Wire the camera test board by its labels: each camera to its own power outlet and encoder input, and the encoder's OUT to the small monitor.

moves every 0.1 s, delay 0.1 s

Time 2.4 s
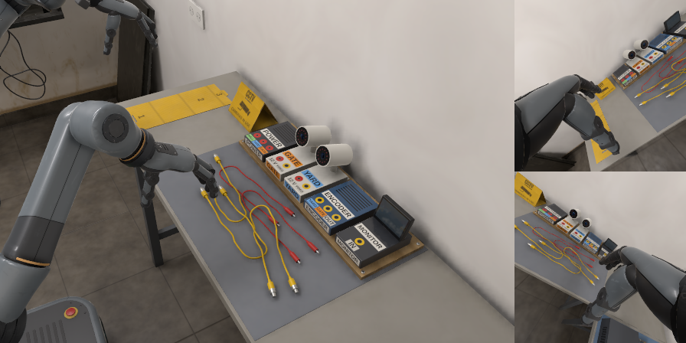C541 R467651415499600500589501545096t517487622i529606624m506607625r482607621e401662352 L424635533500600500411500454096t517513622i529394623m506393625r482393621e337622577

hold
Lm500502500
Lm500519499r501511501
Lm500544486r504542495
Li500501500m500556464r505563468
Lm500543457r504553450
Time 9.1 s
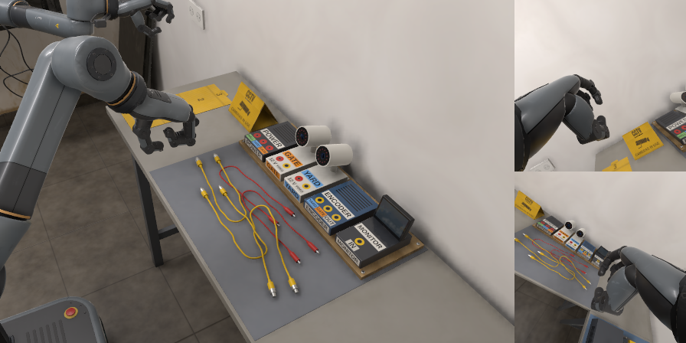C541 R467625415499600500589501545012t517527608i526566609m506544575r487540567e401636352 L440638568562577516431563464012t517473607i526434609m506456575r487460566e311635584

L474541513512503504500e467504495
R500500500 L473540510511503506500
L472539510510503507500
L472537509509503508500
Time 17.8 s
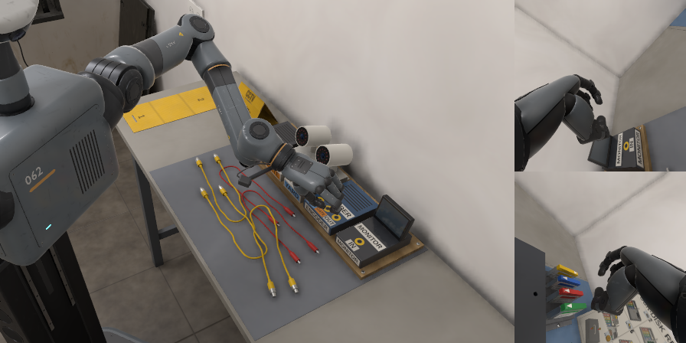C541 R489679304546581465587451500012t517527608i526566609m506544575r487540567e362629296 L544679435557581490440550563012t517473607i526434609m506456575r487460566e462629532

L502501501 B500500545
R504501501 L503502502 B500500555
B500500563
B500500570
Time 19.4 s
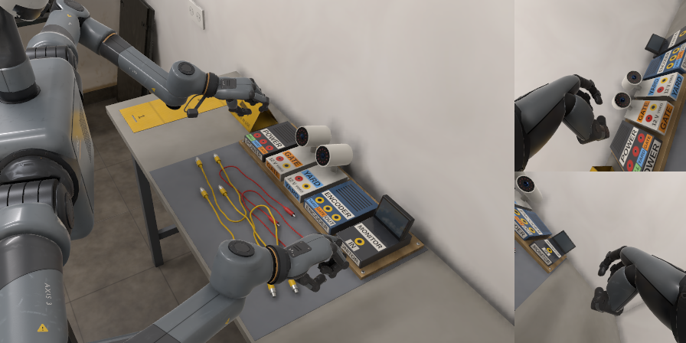C541 R541678391558581501568451554012t517527608i526566609m506544575r487540567e446629306 L504679528551581528414550513012t517473607i526434609m506456575r487460566e380629553

hold
hold
hold
hold
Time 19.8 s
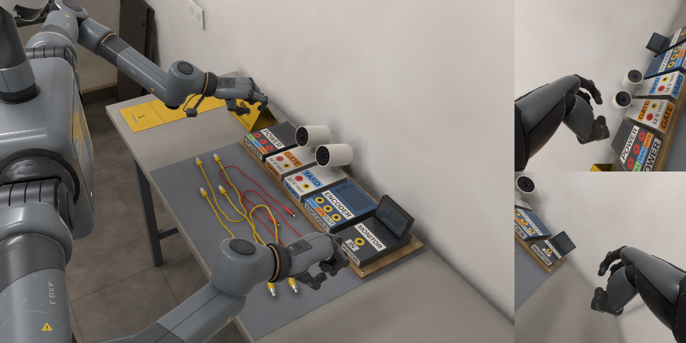C541 R541679391558581501568451554012t517527608i526566609m506544575r487540567e447629306 L504679527551581528414550512012t517473607i526434609m506456575r487460566e379629553

R503497493 L501502493499499501500
R508495485 L503505484497499502500
R512493478 L505508472494498504500
R514492475 L507511461492496506500
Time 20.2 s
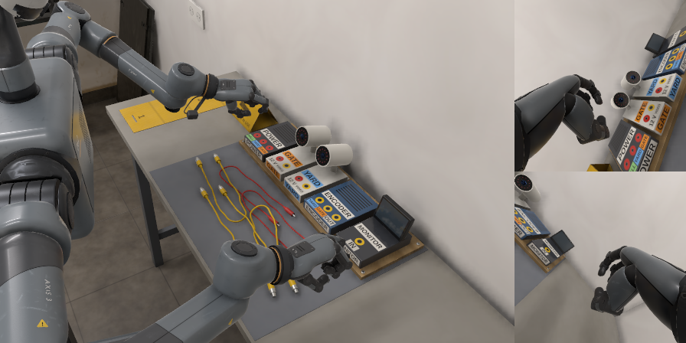C541 R542677388558581501568451554012t517527608i526566609m506544575r487540567e446626305 L504680525550582527413549510012t517473607i526434609m506456575r487460566e381632553

R513493477 L509514450490495507500
R510494482 L509517441489495508500
R506496490 L510518437488495509500e546548481
L510518436488495509500e548544475
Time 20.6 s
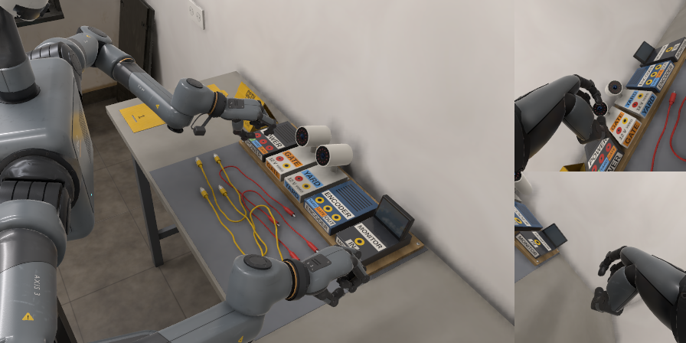C541 R548674379558581501568450554012t517527608i526566609m506544575r487540567e443621305 L508686504540590517409541498012t517473607i526434609m506456575r487460566e394649551

L510519437488495509500e546541469
L510519438487495509500e543537464
L510518438487495509500e540532460
L510518438487494509500e536527456
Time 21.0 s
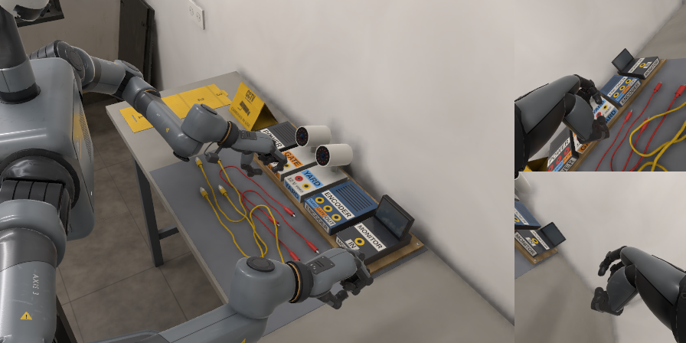C541 R549674378558581501568450554012t517527608i526566609m506544575r487540567e443621305 L513695477527596503405527484012t517473607i526434609m506456575r487460566e415667538

L510518438487494509500e533523454
L509518438488495508500e529519453
L509519439488495508500e524516453
L509519443489495508500e520511454
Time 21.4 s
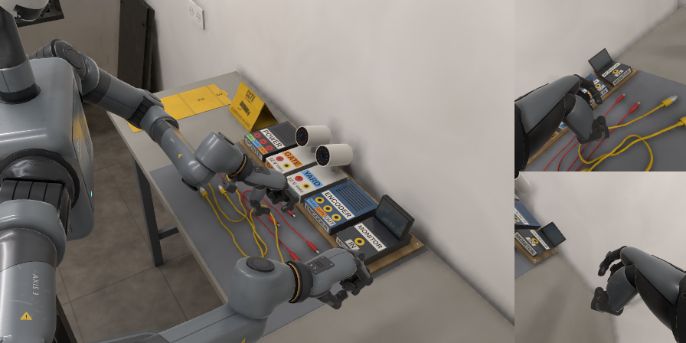C541 R548674378558581501568450554012t517527608i526566609m506544575r487540567e443621305 L517702453516598488405513473012t517473607i526434609m506456575r487460566e430677519

L508520450491496506500e515508460
L506520458493497504500e510506467
L505518468495498502500e506504475
L503515478
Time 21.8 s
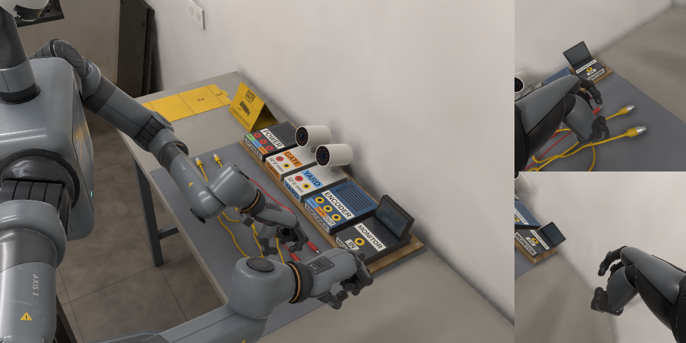C541 R549674378558581501568450554012t517527608i526566609m506544575r487540567e443621305 L521712428507596473406497465012t517473607i526434609m506456575r487460566e437681501

L502511488499500500500
L501506494
R500500500 L500503497
L500502499
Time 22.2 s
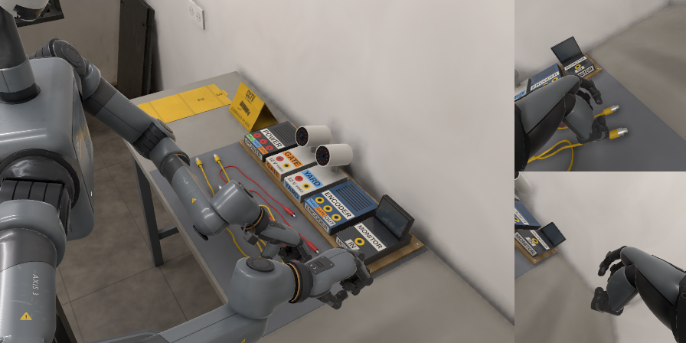C541 R548674378558581501568450554012t517527608i526566609m506544575r487540567e443621305 L522717421506596471406496465012t517473607i526434609m506456575r487460566e439682496

hold
hold
L500500500
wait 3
L502502501
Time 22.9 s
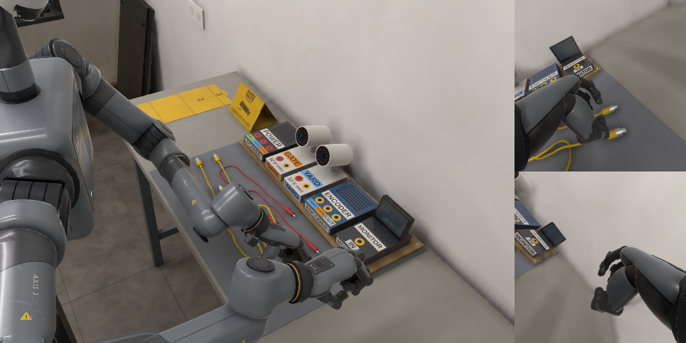C541 R549674378558581501568450554012t517527608i526566609m506544575r487540567e443621305 L522717420507596471406496465012t517473607i526434609m506456575r487460566e439682495

L504505501
L508510501
L510513501
L509514501
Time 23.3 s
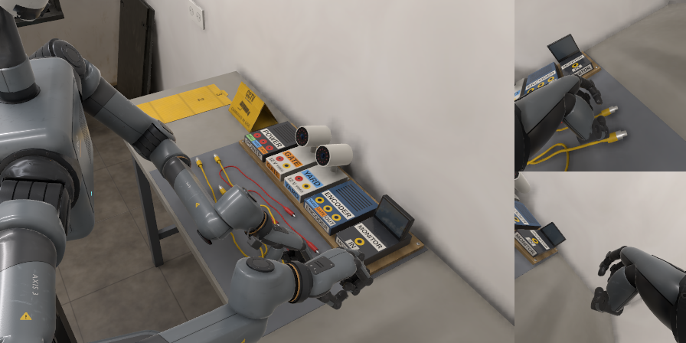C541 R548674378558581501568450554012t517527608i526566609m506544575r487540567e443621305 L525720421506596471406496465012t517473607i526434609m506456575r487460566e439682495

L507513500
L503512500
L499511500
L498509500
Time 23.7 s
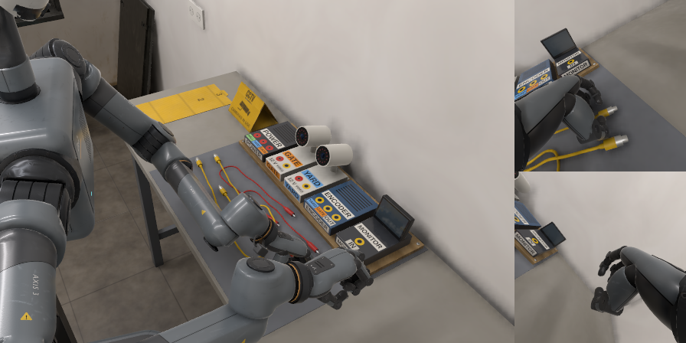C541 R549674378558581501568450554012t517527608i526566609m506544575r487540567e443621305 L527726421506596471406496465012t517473607i526434609m506456575r487460566e439682493

L498505500
hold
hold
L500502501t500498500i500503500
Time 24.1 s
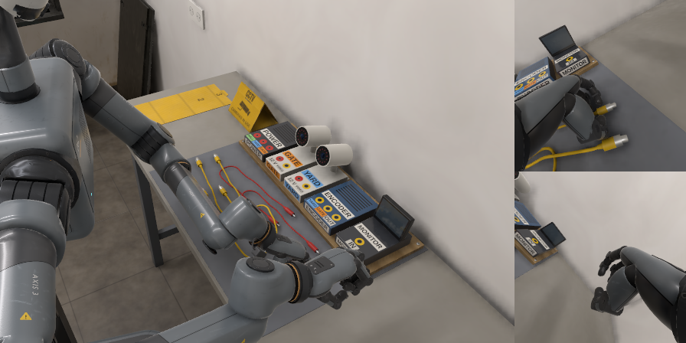C541 R548674378558581501568450554012t517527608i526566609m506544575r487540567e443621305 L526728421507596471406496465011t518473607i526434609m506456575r487460566e439682493

Lt500496500i500505500
hold
Li500505500
Li499505500
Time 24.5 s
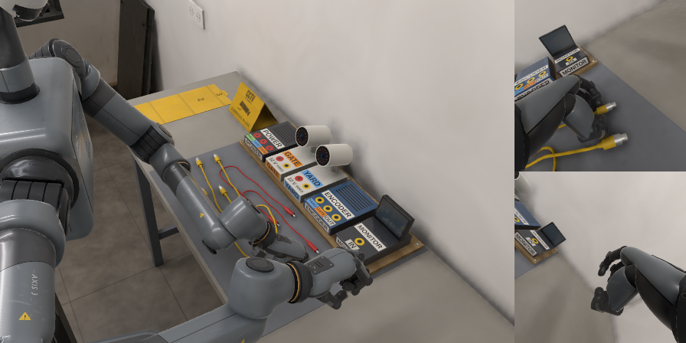C541 R548674378558581501568450554012t517527608i526566609m506544575r487540567e443621305 L526728421507596471406496465007t518470607i525438609m506456575r487460566e438682493

hold
Lt499498501i499505500
Lt500499500i500502499m500500499
Lt500493498i499507496m500500497r500500498
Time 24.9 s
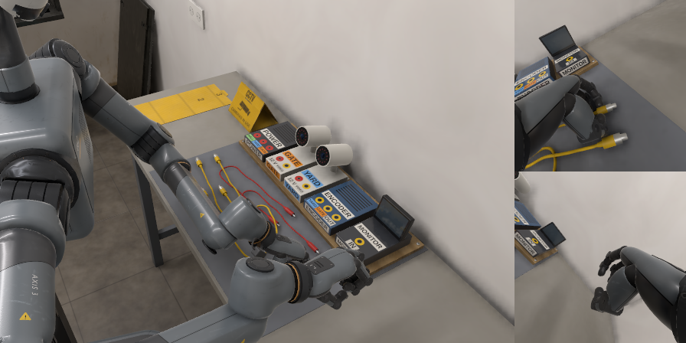C541 R548674378558581501568450554012t517527608i526566609m506544575r487540567e443621305 L526728421507595471406496465004t518470607i525442609m506456575r487460566e438682493

Lt501488494i499511492r500500497
Lt501486494i499512492m500500497
Lt502486494i499513493m500500497r500500497
Lt503487495m500500497r500500497
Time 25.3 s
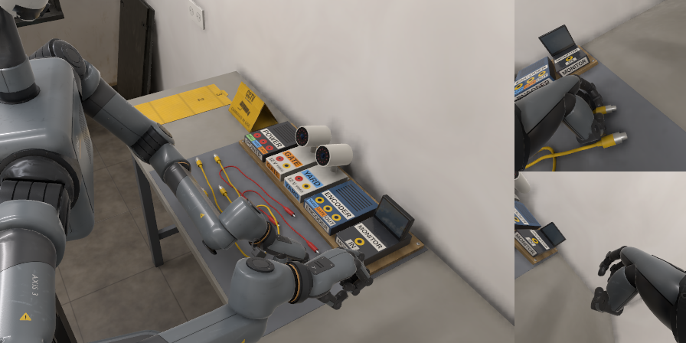C541 R548674378558581501568450554012t517527608i526566609m506544575r487540567e443621305 L526728421507596471406496465001t516467605i525444607m506456572r487460564e438682493

Lm500500497
Lm500500497r500500497
hold
Lt504487495m500500497r500499497
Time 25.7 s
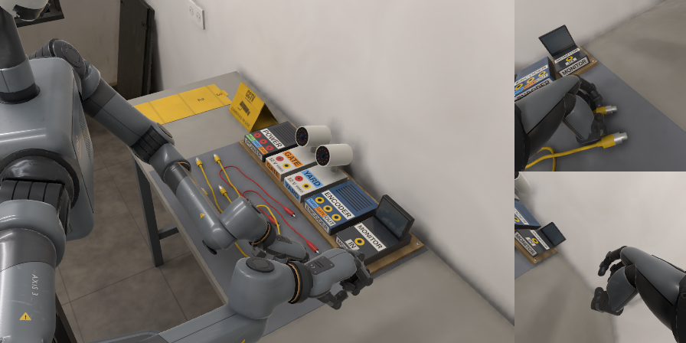C541 R548674378558581501568450554012t517527608i526566609m506544575r487540567e443621305 L526728421507596471406496465001t516467606i525445608m506456568r487460561e438682493

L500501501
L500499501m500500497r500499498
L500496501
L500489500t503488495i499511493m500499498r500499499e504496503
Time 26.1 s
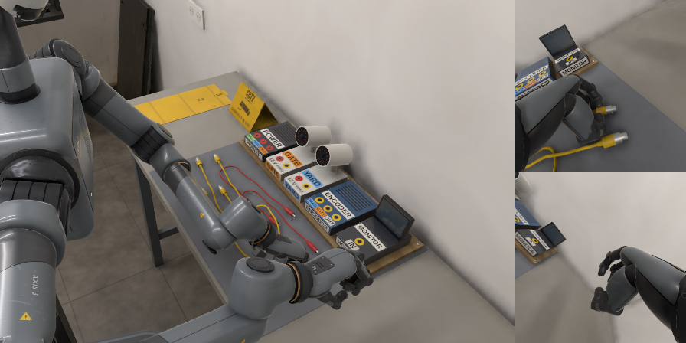C541 R549674378558581501568450554012t517527608i526566609m506544575r487540567e443621305 L526728421506596471406496465001t516467606i525444608m506456565r487459558e438682493

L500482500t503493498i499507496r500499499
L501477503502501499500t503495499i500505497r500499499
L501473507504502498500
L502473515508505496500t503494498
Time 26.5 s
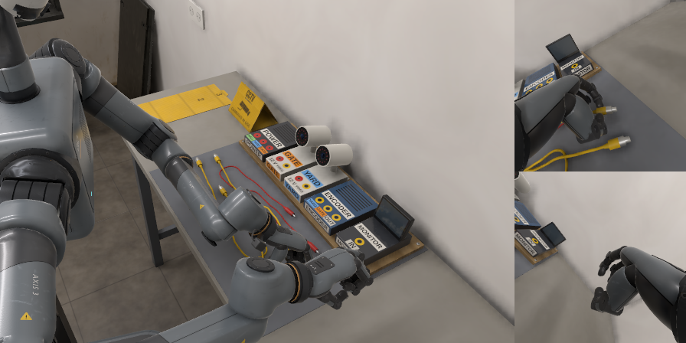C541 R549674378558581501568450554012t517527608i526566609m506544575r487540567e443621305 L527720422507596473406498466002t517468607i525444608m506455563r486458556e440681495

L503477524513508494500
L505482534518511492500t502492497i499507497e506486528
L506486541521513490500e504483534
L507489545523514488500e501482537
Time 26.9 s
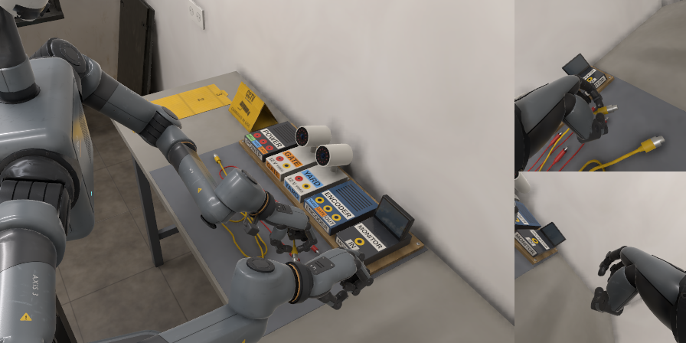C541 R549674378558581501568450554012t517527608i526566609m506544575r487540567e443621305 L528711434514599493403513479001t518467607i525444609m506455563r486457556e442677503

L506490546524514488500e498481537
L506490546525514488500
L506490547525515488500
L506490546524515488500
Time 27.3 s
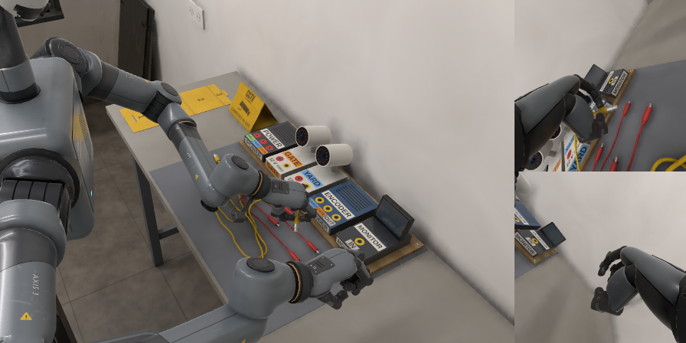C541 R549674378558581501568450554012t517527608i526566609m506544575r487540567e443621305 L531706455533592523406532508001t518467607i525444609m506455563r486457556e441669518

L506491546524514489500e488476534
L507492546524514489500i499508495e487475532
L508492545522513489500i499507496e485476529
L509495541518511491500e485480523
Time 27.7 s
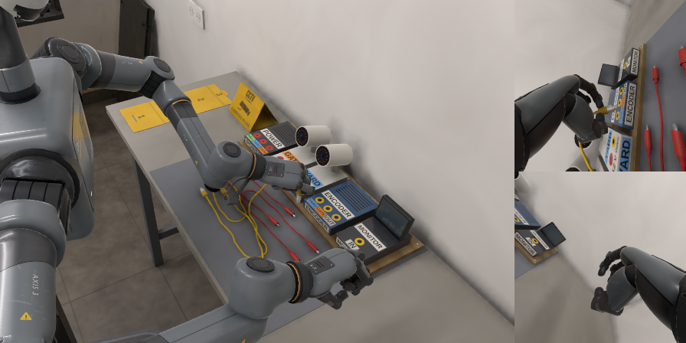C541 R549674378558581501568450554012t517527608i526566609m506544575r487540567e443621305 L534701476553572544416537541001t518467607i525444609m506455563r486457556e435659533

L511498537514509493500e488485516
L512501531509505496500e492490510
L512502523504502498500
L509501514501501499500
